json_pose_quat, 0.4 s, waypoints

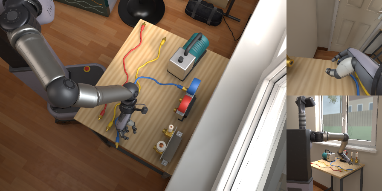R 384 -478 59, 34 -46 -82, -84 -54 -5, 15, tips 12 20 104, 13 60 106, 5 36 62, -8 34 55. Base. Camera 441 -689 1101, 1 35 -94, 100 -9 -2
{"arm": {"position": [0.384, -0.478, 0.059], "rotation": [0.123, 0.834, -0.463, 0.275], "gripper": 0.015, "thumb": [0.012, 0.020, 0.104], "index": [0.013, 0.060, 0.106], "middle": [0.005, 0.036, 0.062], "ring": [-0.008, 0.034, 0.055]}, "base": [0.000, 0.000, 0.000]}

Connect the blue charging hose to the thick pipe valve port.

{"arm": {"position": [0.348, -0.456, 0.054], "rotation": [0.161, 0.692, -0.676, 0.197], "gripper": 0.016, "thumb": [0.012, 0.021, 0.105], "index": [0.012, 0.059, 0.105], "middle": [0.005, 0.036, 0.061]}}
